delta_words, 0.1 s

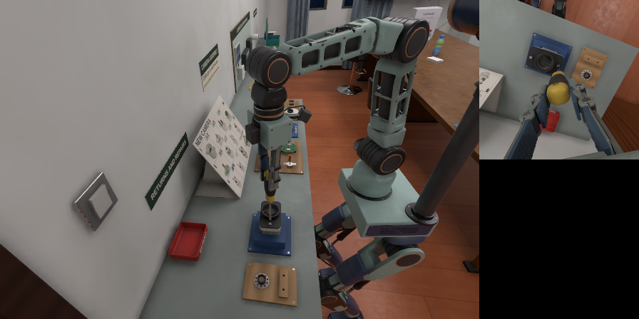R 45 427 468, 0 100 -1, 43 -1 -90, 31. Base. Camera 731, -4 61 79, 100 7 0

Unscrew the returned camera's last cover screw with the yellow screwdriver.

R left 1 down 1 away 1 cw 28 close 31 B500500500
